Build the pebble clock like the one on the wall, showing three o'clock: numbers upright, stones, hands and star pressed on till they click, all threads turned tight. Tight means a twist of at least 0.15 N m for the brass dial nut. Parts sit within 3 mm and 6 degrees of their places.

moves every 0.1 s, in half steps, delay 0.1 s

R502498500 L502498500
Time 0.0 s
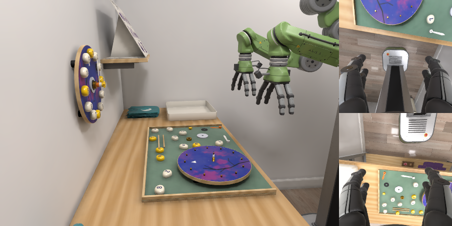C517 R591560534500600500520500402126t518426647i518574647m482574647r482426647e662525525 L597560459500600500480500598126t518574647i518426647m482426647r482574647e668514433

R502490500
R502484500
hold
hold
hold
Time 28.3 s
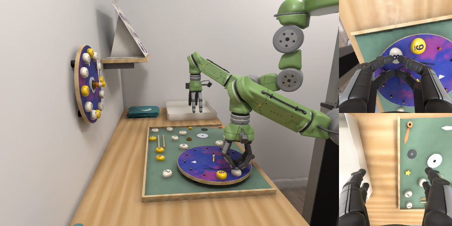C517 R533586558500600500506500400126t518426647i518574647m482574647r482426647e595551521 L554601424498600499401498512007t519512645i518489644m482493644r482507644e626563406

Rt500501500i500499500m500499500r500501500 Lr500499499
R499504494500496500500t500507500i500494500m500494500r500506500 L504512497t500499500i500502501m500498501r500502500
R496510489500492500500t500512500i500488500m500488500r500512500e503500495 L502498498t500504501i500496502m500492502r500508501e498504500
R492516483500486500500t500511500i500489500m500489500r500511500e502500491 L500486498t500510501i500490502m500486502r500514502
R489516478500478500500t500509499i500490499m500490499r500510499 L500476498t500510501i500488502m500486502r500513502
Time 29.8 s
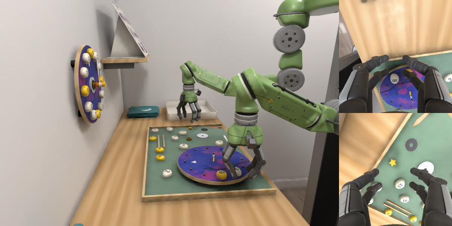C517 R523597538500600500570500428068t518456647i518541647m482541647r482459647e593555514 L550591395500600501401500512029t519523647i518477646m482477646r482522646e622555403

R482512461498458500500t500503499 L491490428
R482512463498458500500t500497500 L491490428
R485512466500462502500t500499500i500506500m500506500r500494500 L491488428e472494481
R487510468500464502500 L492488430
R488510472500468500500 L493488436
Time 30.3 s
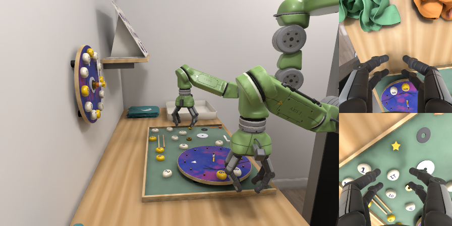C517 R517600528500600500592500460063t518460646i518539647m482539647r482461647e590555511 L547588376500600501401500512029t519523647i518477646m482477646r482522646e616551399

R489508478500474500500 L495490446
R492508483500480502500 L499494465
R495508487498484502500 L502498487
R498508492498490500500
R502510498
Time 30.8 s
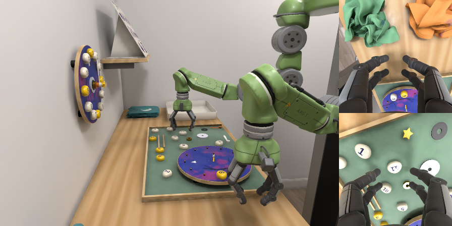C517 R514603522500600500599500483064t518460646i518540647m482540647r482460646e589556509 L546587364500600501401500512029t519523647i518477646m482477646r482522646e612549395

hold
hold
hold
hold
R502516500500494500500t500504500i500496500m500496500r500504500
R500532500500490500500t500505500i500495500m500495500r500505500
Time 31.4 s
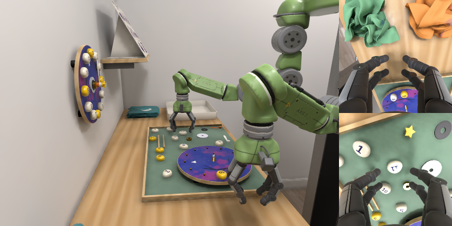C517 R514605522500600500599500485064t518460646i518540647m482540647r482460646e589556509 L546587364500600500401500512029t519523647i518477646m482477646r482522646e612550395

R500530500t500505500i500495500m500495500r500505500
R502520500500498502500t500501500i500499500m500499500r500501500
R502514500t500513497i500481496m500481496r500519496
R502510500t500502500i500498500m500498500r500502500 L502498500
R502504502t500511498i500485497m500485497r500515497
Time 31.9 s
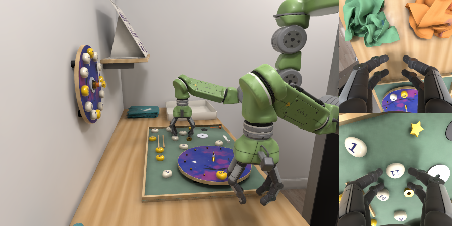C517 R514612521500600500599500489049t518467646i518532646m482532646r482468646e589559509 L546587364500600500401500512029t519523647i518477646m482477646r482522646e612550395

Rt500495502i500507502m500507502r500493502
Rt500496501i500508502m500508502r500493502
Rt500494501i500510502m500509502r500491502
Rt500499500i500505501m500503501r500498500
Rt500507500i500494500m500494500r500507500
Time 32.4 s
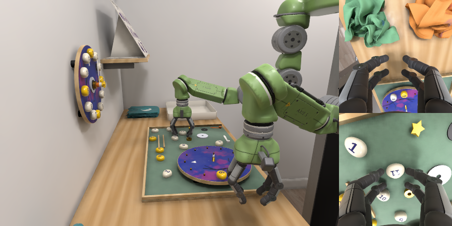C517 R514612522500600500599500489048t518467647i518531646m482530646r482469647e589559509 L546587364500600500401500512029t519523647i518477646m482477646r482522646e612550395

R504502499t500512500i500489500m500489500r500512500
R504500499t500512500i500488500m500488500r500512500
Rt500499500i500497500m500495500r500505500
Rt500501499m500499500
Rt500506498i500493498m500496499r500504499
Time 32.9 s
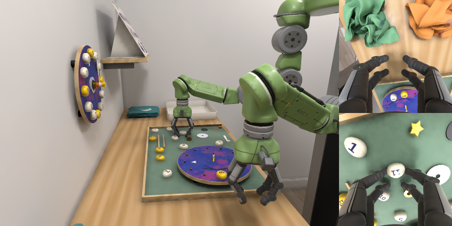C517 R514611521500600500599500489038t518473647i518527647m482520646r482480647e589559509 L546587364500600500401500512029t519523647i518477646m482477646r482522646e612550395

Rt500510497i500490497m500493497r500508497
Rt500509498i500489497
hold
R502490487500506500500r500501500
R500472469500514500500m500499500
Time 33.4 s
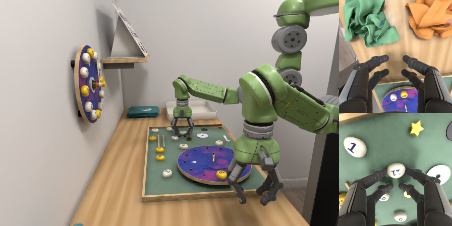C517 R514612521500600500599500489035t518476647i518527647m482514644r482487644e589559509 L546586364500600500401500512029t519523647i518477646m482477646r482522646e612550395

R497462435500530500500t500507498
R496466401500546500500
R496472382500556500500
R495478376500558500500
R496480378498558500500
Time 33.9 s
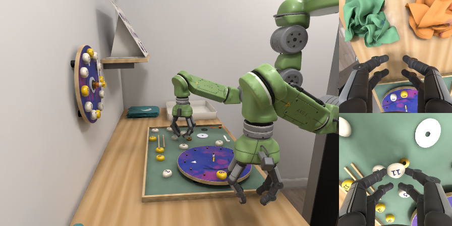C517 R513604501500600500590500457035t518476647i518527647m482513644r482487644e588558502 L546586364500600500401500512029t519523647i518477646m482477646r482522646e612549395

R496482380498558500500
R498482378498560500500
R500484380498560500500
R500484380498560500500
R498484382498560500500
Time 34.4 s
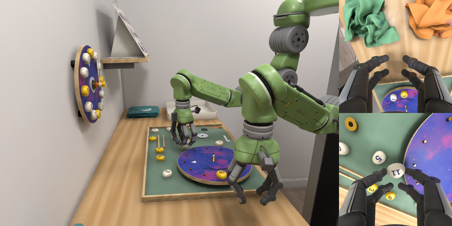C517 R512600467500600500554500416035t518476647i518527647m482513644r482487644e583558489 L546587364500600500401500512029t519523647i518477646m482477646r482522646e612550395

R500486382498558500500
R503488383498558500500
R503490395498554500500
R504494411498546500500
R502502442498530502500
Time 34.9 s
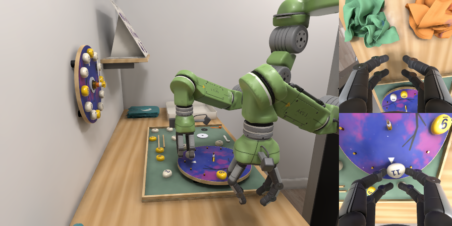C517 R511597435501600501502501400035t518476647i518527647m482513644r482487644e575554473 L546587363500600500401500512029t519523647i518477646m482477646r482522646e612550395

R501510477498512502500
R502514500
R501512506498500500500
R501506506
hold
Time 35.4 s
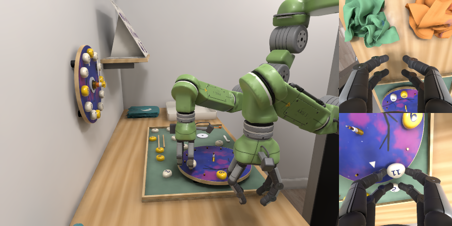C517 R512599427500600500488500401035t518476647i518527647m482513644r482487644e574554469 L546587364500600500401500512029t519523647i518477646m482477646r482522646e612549395

hold
R500498502
hold
R501500504
R502504508500502500500
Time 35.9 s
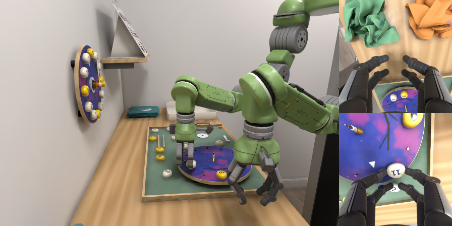C517 R511600427500600500488500401035t518476647i518527647m482513644r482487644e574554469 L546587363500600500401500512029t519523647i518477646m482477646r482522646e612549395

R502506508
R501508506
R501510504
R502512502
R502508502
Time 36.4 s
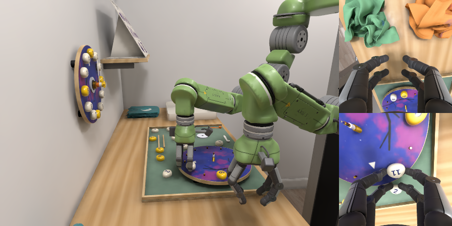C517 R511602428500600500487500401035t518476647i518527647m482513644r482487644e575555469 L546587363500600500401500512029t519523647i518477646m482477646r482522646e612549395

hold
hold
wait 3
R501498504
hold
hold
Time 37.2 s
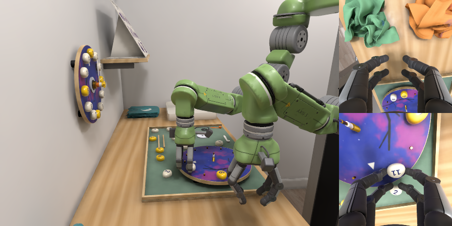C517 R511603428500600500487500401035t518476647i518527647m482513644r482487644e575555470 L546587363500600500401500512029t519523647i518477646m482477646r482522646e612550395

R503500504t500505499i500492499
R503502504t500501500i500498500
Rt500499500i500501500m500501500r500499500
R501496504t500498500m500502500r500498500
R500488502t500498500i500501500m500503500r500497500
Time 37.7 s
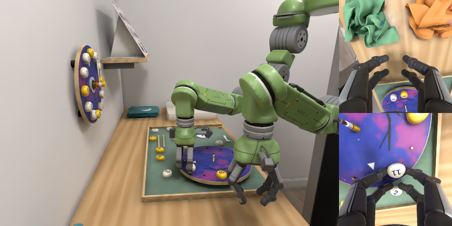C517 R511604428500600500487500401038t518475647i518529647m482513644r482487644e575555470 L546587363500600500401500512029t519523647i518477646m482477646r482522646e612549395

R502482502t500497500i500502500m500503500r500497500
Rt500494500i500506500m500510501r500491501
R502494502t500496500i500504500m500513502r500487502
Ri500501500m500512503r500487502
Ri500498500m500508502
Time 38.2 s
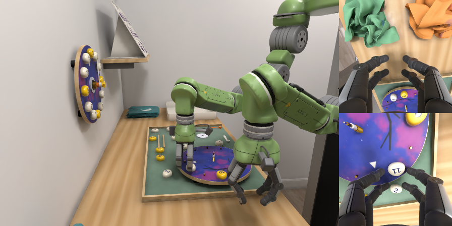C517 R511601428500600500487500401048t518469647i518533647m482526646r482474646e575555469 L546587364500600500401500512029t519523647i518477646m482477646r482522646e612549395

Rt500504500i500497500m500499501r500503501
R502492502t500509499i500492499m500491500r500511500
R502488500t500513500i500487500m500488500r500512500
R502490500t500512500i500487500m500488500r500511500
Rt500505500i500488500m500495500r500505500
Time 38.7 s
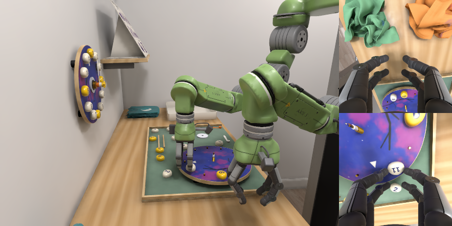C517 R511600428500600500487500401028t518480647i518524647m482520647r482481647e574554469 L546587364500600500401500512029t519523647i518477646m482477646r482522646e612549395

Rt500505500i500494500m500495500r500504500
Rt500502499i500498499m500498499r500502499
R503504504t500507498i500492497m500491497r500509497
R503510504t500506498i500491497m500491497r500509497
R505516505
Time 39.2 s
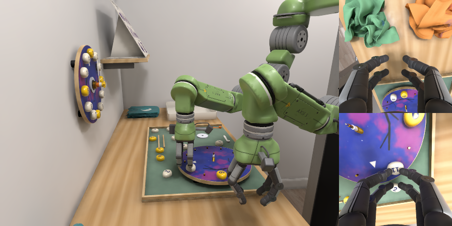C517 R511600427500600500487500401012t518488645i518516646m482511645r482490645e574554469 L546587363500600500401500512029t519523647i518477646m482477646r482522646e612549395

R506524509
R506530509
R508534509
hold
Ri500492498
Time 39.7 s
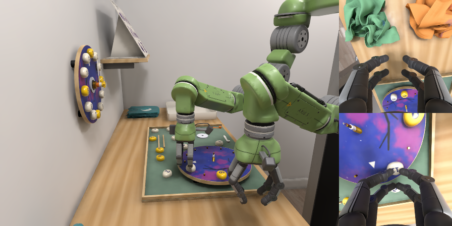C517 R511600427500600499487499401011t518489645i518516646m482507644r482493644e574554469 L546586364500600500401500512029t519523647i518477646m482477646r482522646e612550395

hold
R508530509
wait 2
R504514507t500500501i500494499m500501500r500499500
R501498504t500490502i500504501m500512502r500488502
R501484504t500478502i500515501m500524502r500475502
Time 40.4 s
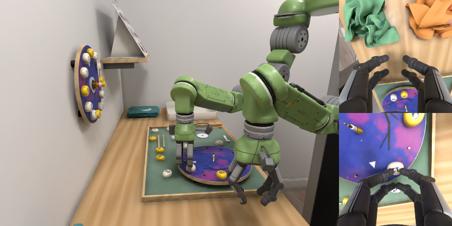C517 R511600428501600500487500401011t518489645i518517646m482508644r482492644e574554469 L546587363500600500401500512029t519523647i518477646m482477646r482522646e611550395

R499476506t500476501i500520501m500526502r500473502
R486480523501502504500
R470490545502502508500
R454500563500502510500t500498500m500504500
R443508571500500510500
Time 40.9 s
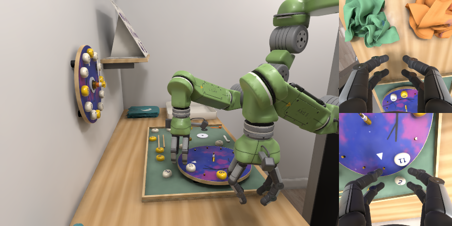C517 R504597436496600501486500401056t518464646i518536647m482535647r482464647e572554473 L546586364500600500401500512029t519523647i518477646m482477646r482522646e612549395

R438512576502500512500
R440512576502502512500
R443514573502502512500
R449514568502502512500
R460514553500502510500
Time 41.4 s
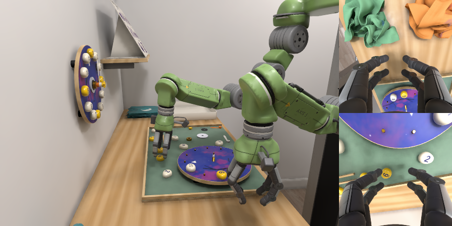C517 R489601454487599502485500401056t518464646i518536647m482536647r482464647e568554479 L546587364500600500401500512029t519523647i518477646m482477646r482522646e612549395

R473514538
R486512521501500504500
R497508507
hold
R504500499
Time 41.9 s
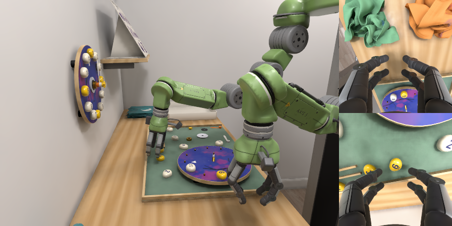C517 R483604461483599503485500401056t518464646i518536647m482536647r482464647e566555483 L546587364500600500401500512029t519523647i518477646m482477646r482522646e612549395

R502500502
hold
R502502502t500503500i500497500m500497500r500503500
R504522501500504500500t500508500i500492500m500492500r500508500
R506540501500506500500t500512500i500488500m500488500r500512500
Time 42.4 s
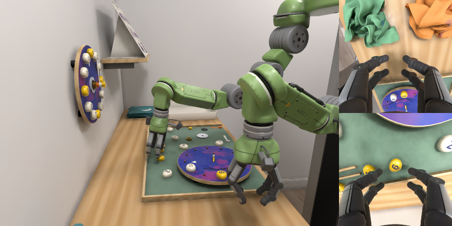C517 R483605461483599503484500401053t518465646i518535647m482535647r482465647e566555483 L546587364500600500401500512029t519523647i518477646m482477646r482522646e612549395

R504532499t500512500i500488500m500488500r500512500
R502514502t500512500i500488500m500488500r500512500
R502504502t500511500i500488500m500488500r500512500
Rt500502499i500495498m500496498r500504498
R503504504t500504497i500490496m500495497r500505497
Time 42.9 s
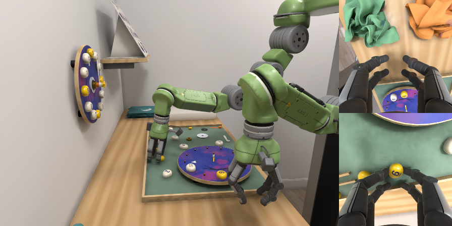C517 R484610460483599503482500402028t518479648i518524648m482517647r482483647e567556483 L546587363500600500401500512029t519523647i518477646m482477646r482522646e612549395

R503504504
Rt500509498i500487497m500494499r500506499
hold
hold
hold
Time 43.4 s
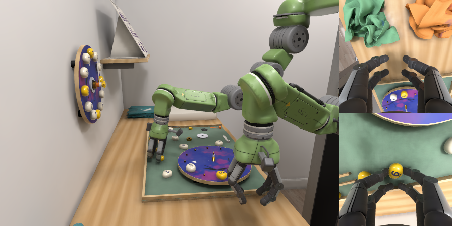C517 R484611461483599503482500402028t518479647i518523647m482511644r482489644e567556483 L546587364500600500401500512029t519523647i518477646m482477646r482522646e612549395

R522480496500486500500
R545458489500466500500
R577450478500436500500t500507498i500488497m500501500r500499500
R608452468500410500500t500508498i500487497
R623458465502400500500
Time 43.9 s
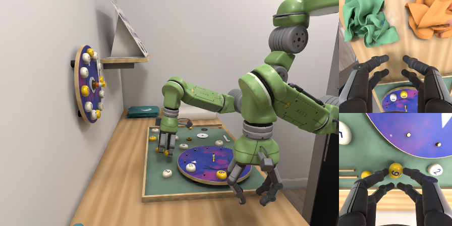C517 R496603457483598497517500402028t518479647i518523647m482511644r482489644e574561484 L546587364500600500401500512029t519523647i518477646m482477646r482522646e612549395

R627464464502398498500t500508497i500487496r500501500
R630468465502396498500t500509497m500499500r500501500
R630470467500396498500
R632476469500396498500
R635480470502396498500
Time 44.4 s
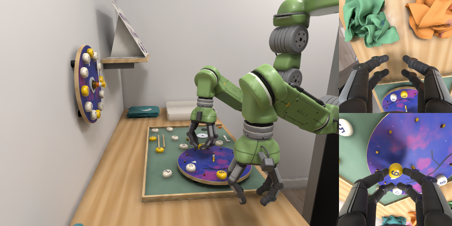C517 R534593446493598484594501467027t518479647i518523647m482510644r482490644e600565489 L546587364500600500401500512029t519523647i518477646m482477646r482522646e612549395

R635484472502396498500
R630492477499398496500
R609512484499414496500
R581530487500438498500
R545530493500464498500
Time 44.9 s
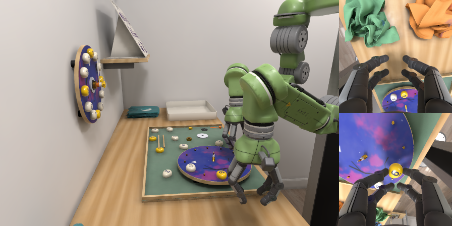C517 R564593441506599485590501543027t518479647i518523647m482510644r482490644e614561494 L546586364500600500401500512029t519523647i518477646m482477646r482522646e611549395

R516522499t500508497i500489496m500502500r500498500
R502514502t500507498i500490497
R502510502t500506498i500492498m500504501r500496501
R502504502
hold
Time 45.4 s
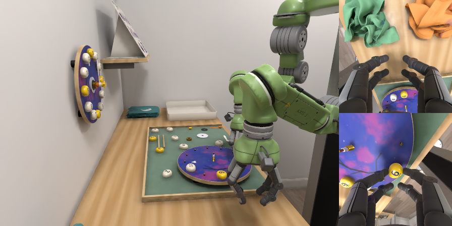C517 R567599440509599485586500552028t518479647i518523647m482513644r482487644e617563496 L546587364500600500401500512029t519523647i518477646m482477646r482522646e611550395

hold
hold
R502506500500502500500
R502514500500504500500
R502516502e505506503
R502514502500502500500e505500503
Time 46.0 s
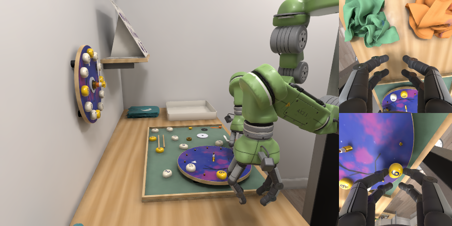C517 R567601440509599485586500550028t518479647i518523647m482514645r482486645e618565496 L546587364500600500401500512029t519523647i518477646m482477646r482522646e612549395

Re502500502
R500502502
hold
hold
hold
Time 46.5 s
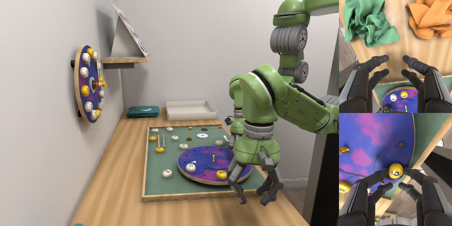C517 R567602440509599485587500550028t518479647i518523647m482514645r482486645e618565496 L546587364500600500401500512029t519523647i518477646m482477646r482522646e612549395

hold
R502502502t500502499i500495499
Rt500499500i500500501
Ri500501500m500501500r500499500
Rt500499500i500502500m500502500r500498500
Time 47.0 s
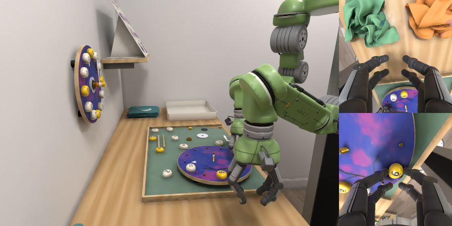C517 R567603440509599485587500550029t518479647i518524648m482514645r482486645e618565496 L546587364500600500401500512029t519523647i518477646m482477646r482522646e612549395

R502490502t500498500i500502499m500503500r500497500
R502482502t500497500i500503499m500504500r500496500
Rt500495500i500504499m500509501r500491501
Ri500502499m500509501r500491501
R500498500m500507501r500493501
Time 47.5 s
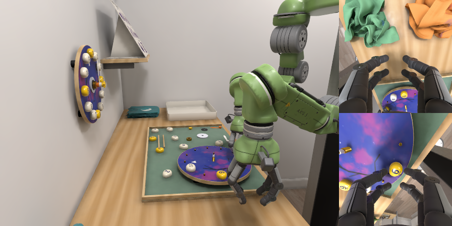C517 R567600440509599485587500550036t518475647i518527647m482519645r482481645e618564496 L546587364500600500401500512029t519523647i518477646m482477646r482522646e612549395

Ri500499500m500504501r500496501
R502496502t500504500i500497500m500498501r500502501
R504492501t500510499i500492500m500492500r500508500
R506488499t500513500i500488500m500488500r500512500
Rt500506500i500488500m500495500r500505500
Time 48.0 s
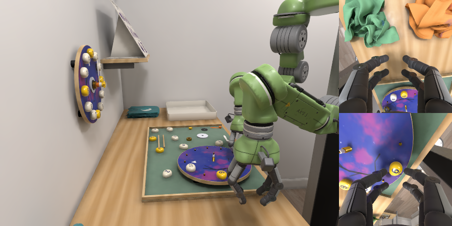C517 R568599440509599485587500550028t518479647i518523647m482521647r482479647e618563496 L546587364500600500401500512029t519523647i518477646m482477646r482522646e612549395

R502498502t500505500i500495500m500495500r500505500
Rt500501500m500499500r500501500
R502504502t500509497i500491496m500489496r500511496
R503512504t500501500i500498500m500498500r500502500
R505518503t500507497i500489496m500490496r500510496
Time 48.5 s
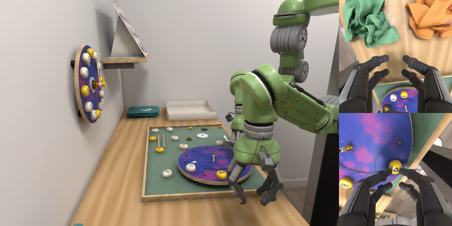C517 R568599440509599485587500550011t518487646i518514646m482514646r482486646e618563496 L546587364500600500401500512029t519523647i518477646m482477646r482522646e612549395

R505526505t500504499i500493498m500496499r500504499
R506530507
hold
hold
R503526505
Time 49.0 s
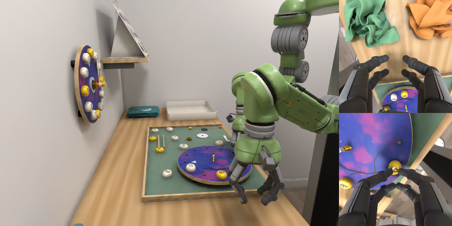C517 R568600440507599485587502549009t518488645i518513645m482507644r482493644e618564497 L546586364500600500401500512029t519523647i518477646m482477646r482522646e611550395

R503524505
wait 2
R501510504t500501499i500496499m500502500r500498500
R498496502t500490501i500508502m500514502r500486502
R498484500t501477501i500522502m500527503r500473503
R495474503498502500500t500474501i500526502m500529502r500471502
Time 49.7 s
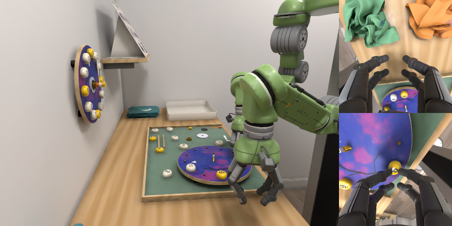C517 R568599440508599486587500550017t518483646i518516646m482514645r482486645e618564496 L546587364500600500401500512029t519523647i518477646m482477646r482522646e611550395

R474480522502518502500t500483500
R446490544504536501500
R422498559507550503500
R406504568509558502500
R398506572509560502500
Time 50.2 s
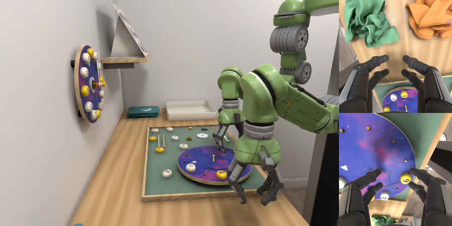C517 R554596450503599488598499522062t518461646i518539647m482539647r482461647e614562495 L546586364500600500401500512029t519523647i518477646m482477646r482522646e612549395

R399508576509560502500
R401510575510562500500
R401512577510562500500
R401514577510560500500
R405516573508556500500
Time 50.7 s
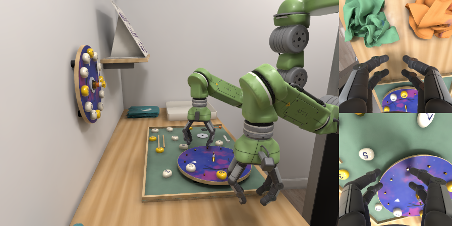C517 R523600473500600496591499459062t518461646i518539647m482539647r482461647e594561494 L546586364500600500401500512029t519523647i518477646m482477646r482522646e612549395

R424520558506546499500
R449520541504532499500
R476516521504518501500
R495510505
R504506499
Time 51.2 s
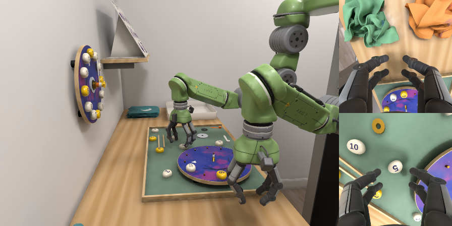C517 R510605482501600500578499437062t518461646i518539647m482539647r482461647e583561495 L546587364500600500401500512029t519523647i518477646m482477646r482522646e612549395

hold
hold
R500498502
R500502502500498500500t500503500i500497500m500497500r500503500
R502522500500492500500t500508500i500492500m500492500r500508500
